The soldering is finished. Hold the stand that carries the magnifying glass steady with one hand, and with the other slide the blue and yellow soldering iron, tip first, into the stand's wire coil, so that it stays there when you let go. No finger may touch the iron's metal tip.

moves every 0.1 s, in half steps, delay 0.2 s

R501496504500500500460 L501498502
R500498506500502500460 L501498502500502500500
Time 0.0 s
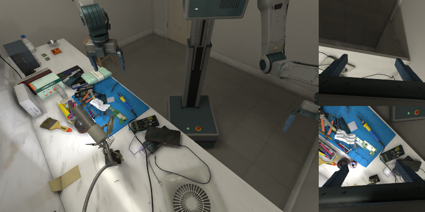C548 R443599397500600500600500498110e405532478 L630631325476589461581497442110e645618430

R501502507500506500460e500518500 L498500501499506498500
R502508509500514503500e500512506 L493502501496514498500
R502516512500524503500e501506502 L487504500495522497500
R500522513500534503471e500508503 L480506498495532497500
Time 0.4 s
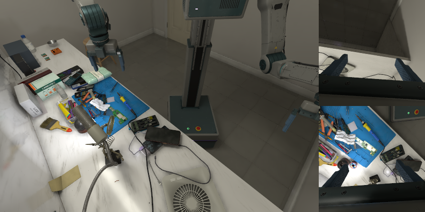C548 R443600397500600500600500495089e405533478 L630631325475589461579496439110e645617430

R500528516501542504500e502528509 L476508497493540495500
R501532517501546504500e503550513 L472510498492546494500
R500536518500550506500e506562510 L472512498489546493500
R500536518500550506500 L469508497488548495500
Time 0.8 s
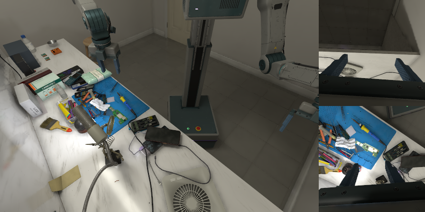C548 R443604398498600501598502478060e405534478 L627632325471588463568492427110e644617429

R500536518500550506500 L469508497488548495500
R501534520500550506500 L470508499488548495500
R501534517500550506500 L470508499486546496500
R501534517500550506500 L470508499486546496500
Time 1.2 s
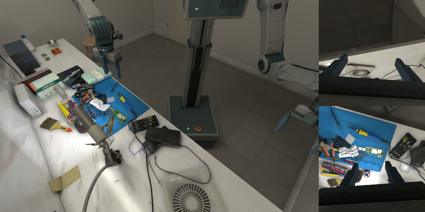C548 R443610401496600501587504452060e405543480 L621635324464587466546485412110e642617428

R501534517500550506500 L470508499485546497500
R501534517501550507500 L469508500485546497500
R501534517501548507500 L469508500485546497500
R501534517500548506500 L469506500483546499500
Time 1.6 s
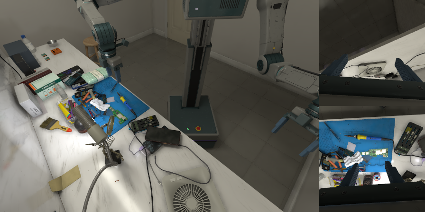C548 R443616403493600503570507429060e407553482 L616636323458585470521477405110e640616427

R501534517500548506500 L467506499482546497500
R501534517500550506500 L470504499480546498500
R501534517499550508500 L469504500479544500500
R501534517499550508500 L469504500479544500500
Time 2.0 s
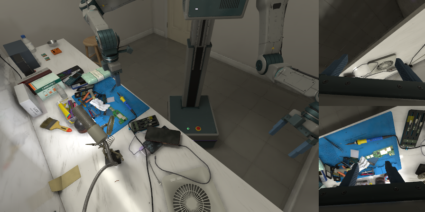C548 R443623405491599506545509411060e411565485 L610638323451583474493466406110e637616425

R501534517499550508500 L469504500479544500500
R501532517499550508500 L467504501479544500500
R500532516499550508500 L469502500477544501500
R501534517499548508500 L469502503477544501500
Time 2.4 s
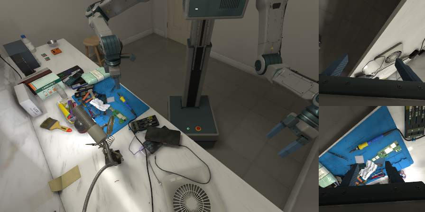C548 R443628407489599508522510403060e414572487 L606639323446581477473457414110e635615424

R501534517499548508500 L470502502476542502500
R501534517501548510500 L469502503476542502500
R501532517501550510500 L467502501474542503500
R503532516501550510500 L467500501474542503500
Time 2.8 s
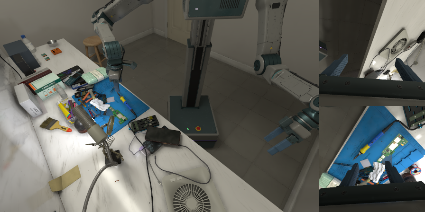C548 R443634410487599511494510401060e418579489 L600640323440578480454447429110e633615423

R503532516501550510500 L467500501474540503500
R502534514499548511500 L467500501473540505500
R501534517499548511500 L469500503473540505500
R501534517499548511500 L469498503471540506500
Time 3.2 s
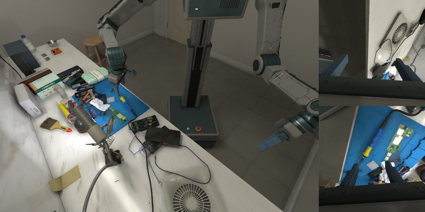C548 R443640412485598516466510407060e423587490 L595640323435574484440437450110e631614421

R501532517500548513500 L469498503470538505500
R503532516500548513500 L469498503470538505500
R503532516500548513500 L469496503468538506500
R502530514500546513500 L471496503471536506500
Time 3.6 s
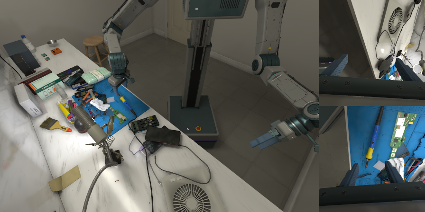C548 R443647415484597520439506421060e430595491 L588640323429569488434428479110e628613420

R502528514500542513500 L473496505474532506500
R502522512501534510500 L479498502478526505500
R503516510499524508500 L484498503484518503500
L491498502490510503500
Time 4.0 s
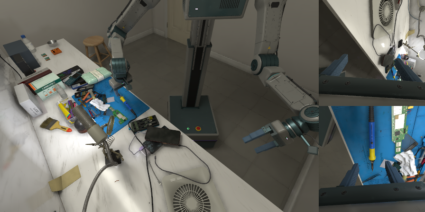C548 R443651416483595524423502437060e433599492 L584640323425566491434425500110e627612419

R501502504500508503500
L500498503498502501500
hold
hold
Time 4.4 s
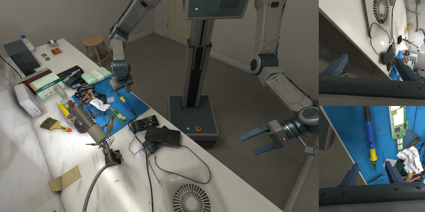C548 R443653417482595526417500444060e436601492 L582640323424564492435424509110e626612418

hold
hold
R503496503 L503494503
R504494505 L504494505
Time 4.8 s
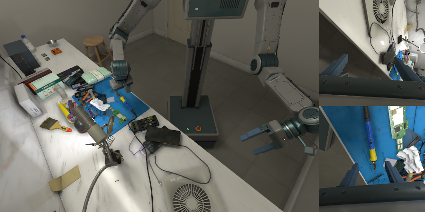C548 R443653417482595526417500444060e436601492 L582640323424564492435424509110e626612418

hold
hold
hold
hold
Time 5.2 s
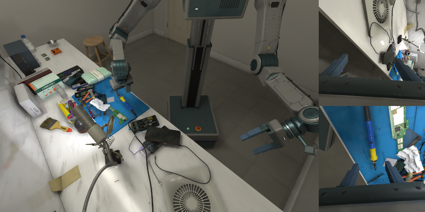C548 R443653417482595526417500444060e435601492 L583640323424564492435424509110e626612418

R500506503501498502484
R500518503504496502500
R495542504507496505500
R492562506509494508500
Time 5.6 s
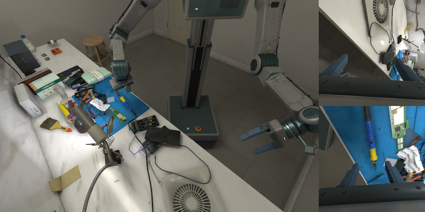C548 R443654418482595526417500444060e436601492 L583640323424564492435424509110e626612418

R488574510511494509500
R488576513511494509500
R489562515508496506500
R492548515
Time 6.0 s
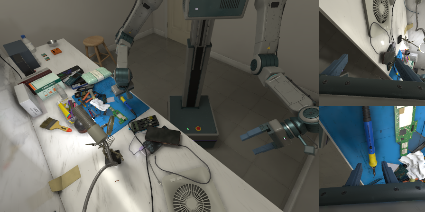C548 R441664418478593530419500441044e443608492 L583640323424564492435424509110e626612418

R493530511
R496518508
hold
hold
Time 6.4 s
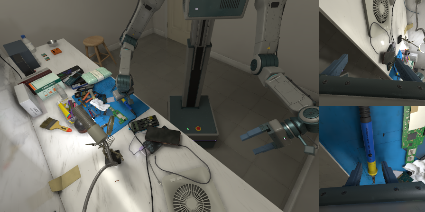C548 R439672420476591533420500440044e449612492 L583640323424564492435424509110e626612418

R501498502
hold
hold
R501496502500500500460 L501496502500500500460
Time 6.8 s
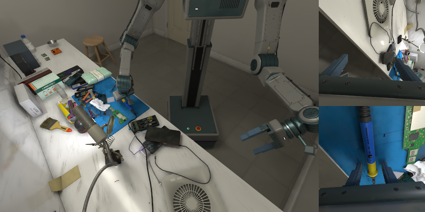C548 R439673421476591533420500440044e449613493 L583640323424564492435424509110e626612418

R501496502500500500460 L501496502500500500460
R501496502500500500460 L501496502500500500460
hold
R501498502500500500461 L503498503500500500460
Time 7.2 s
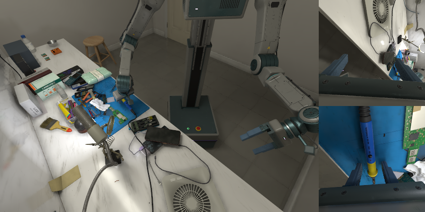C548 R439673421476591533420500440044e449612493 L582640323424564492435424509107e626612418

L503498503500500500475
hold
hold
R501492502
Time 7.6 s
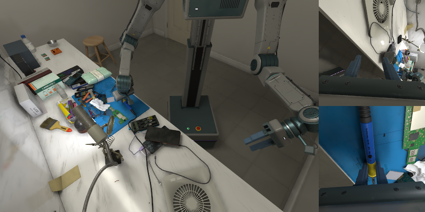C548 R439672421476591533420500440016e449612493 L583640324424564492435424509049e626612418

R501480502
R496458495498496501500
R489430483495492504500
R475408464493484504500
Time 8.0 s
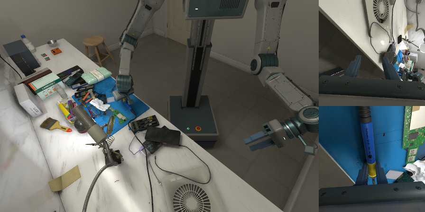C548 R439671420476591533420500440016e449612493 L583640323424565492435425509049e626612418

R461392441490476506500
R449386428487468506500
R444384419485464507500
R443380417485462510500
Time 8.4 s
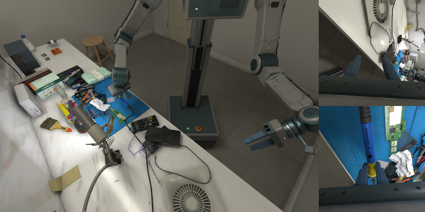C548 R435657414471592527426496433016e442607490 L583640324424565492435425509049e626612418

R447376419485462510500
R453372422486460512500
R458368425488458513500
R462364430487458516500
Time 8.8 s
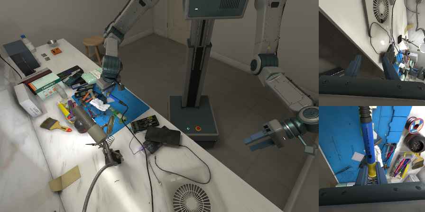C548 R425636399461592510445486418016e429595482 L583640323424565492435425509049e626612418

R467360433487458516500
R471358438489458517500
R475354443489456517500
R479354447490456519500
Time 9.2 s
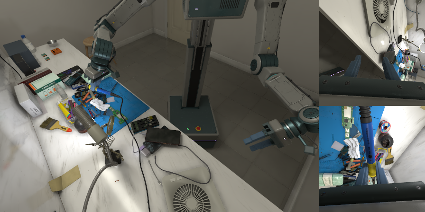C548 R419617389454588496464477410016e422587478 L583640323424565492435425509049e626612418

R483352452491456521500
R488352455492456522500 L501496502497502500500
R492352460494456524500 L498496501494502502500
R497354466495456525500 L493496501487506503500
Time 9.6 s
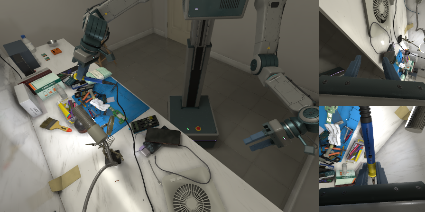C548 R415594380447582480490470405016e415573474 L583640324424565492435425509049e626612418

R501358470495456525500 L487494503480510504500
R507362474495456525500 L480492504470514505500
R512366477495458525500 L474490503464518507500
R518374477495458525500 L470490505460520508500
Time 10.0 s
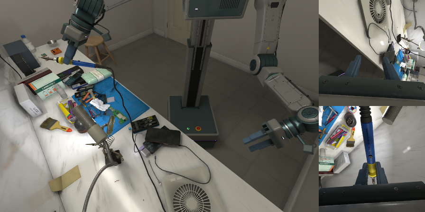C548 R415571373443574464518468407016e410559471 L581640323423563490436425517049e626612419

R523380475495456525500 L469490503457522508500
R527394467494456521500 L469492503457522508500
R533412459490454516500 L469490503457522508500
R544442447487454506500 L469490503457522508500
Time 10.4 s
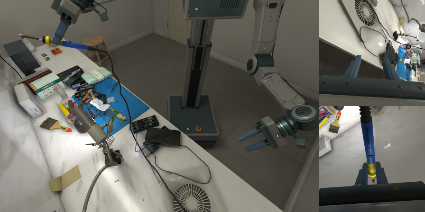C548 R418549368445564447547471417016e407548471 L575639324419556485444430543049e623614422

R556478440483456496500 L468488506457522508500
R570518434482462481500 L468490506454522507500
R580556433481470469500 L468490506455522509500
R585586436484476459500 L468490506457522508500
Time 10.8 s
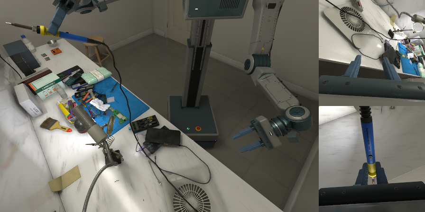C548 R424543360457559432564467431016e407549469 L571637324415550483452439563049e622615423

R587606442488484455500 L470490505457522508500
R587616448490490454500 L468490506457522508500
R588620455493494454500 L468490506455522509500
R589620459495496454500 L468490506457522508500
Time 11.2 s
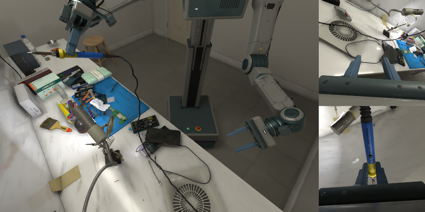C548 R437557349478559422563448443016e412563465 L565636324411542483463456582049e619616425

R590620464497498456500 L471488506457522508500
R592618467499500456500 L470488507457522508500
R593618471501502457500 L470488507455522509500
R596616474502502459500 L468488509455522509500
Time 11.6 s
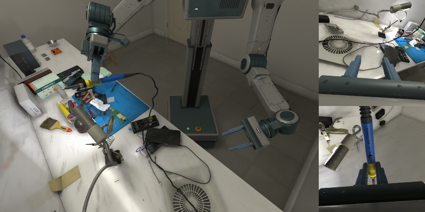C548 R450577342495560420549432446016e424585460 L560635325407534485476476594049e617615424

R596614474503504461500 L470490507457522508500
R599614474503504461500 L470490507457522508500
R599612474506504461500 L470490507457522508500
R602610472506504461500 L469490510457522508500
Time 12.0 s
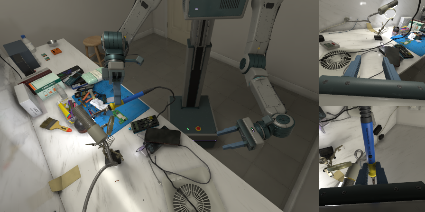C548 R465596337508561421532423444016e441604458 L554634326404527489488499599049e615614423

R600608470507506462500 L469490510457522508500
R602606466507506462500 L469490510457522508500
R605604466509506464500 L471490509455522509500
R608600467510506463500 L471490509455522509500
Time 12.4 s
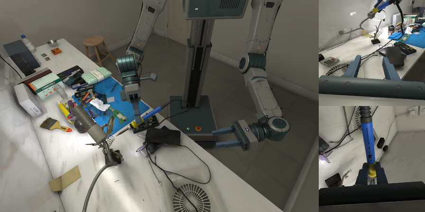C548 R481615332519561423513421440016e461617457 L549633327402521495500523597049e613612420

R612596468510506463500 L471490509455522506500
R610588473512506464500 L471490509455522506500
R605578479510504468500 L469492510457522508500
R588562486509504474500 L465492511457522508500
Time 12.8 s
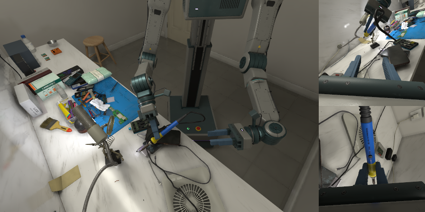C548 R498632326529560426495423436016e480624454 L544632328401516503510547588049e610608416

R566544491507502481500 L453496513461520507500
R540526495 L443498514468516506500
R520510499502500493500 L433502514480510504500
L433504514
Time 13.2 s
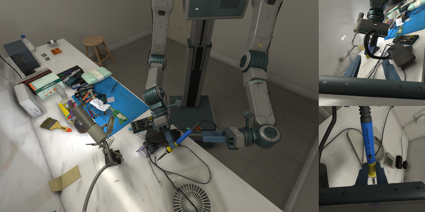C548 R512642323536559428483428432016e494626452 L538631329402514511518566573049e607604411

L439504512
L451502510
L465502508
L477500507
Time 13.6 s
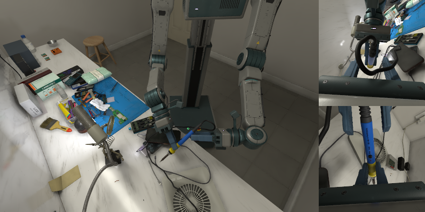C548 R513643323538559428481429432016e495626452 L527632331402513514519571568049e602600409

hold
R503496500
hold
hold
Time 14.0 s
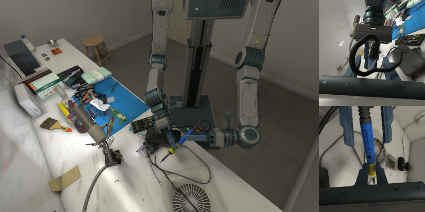C548 R513643323538559428481429432016e495626452 L523633331402513514519571568049e599598408

hold
L501496504499496498460
L501496507499492498460
L501496507499492498460
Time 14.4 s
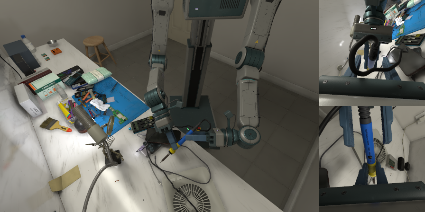C548 R514643323538559428481429432016e495626452 L523633331402513514519571568049e599598408

L501496507
hold
L501498504500498500470
hold
